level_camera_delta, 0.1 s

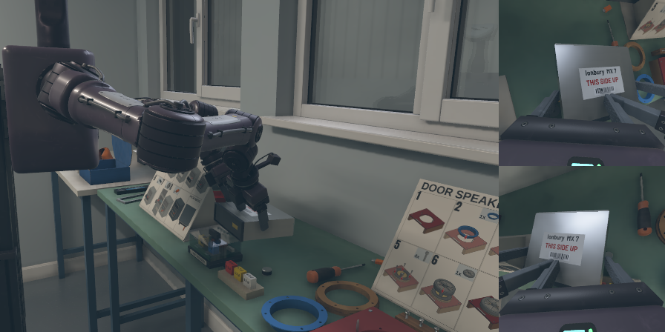R 16 347 1044, 16 87 47, 60 29 -74, 86. L -31 347 1141, 47 87 -16, 22 -29 -93, 86. Base. Camera 498, 0 20 98, 100 -2 0

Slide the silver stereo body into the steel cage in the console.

R490496519506494502494 L506493480494505496495 B481509500
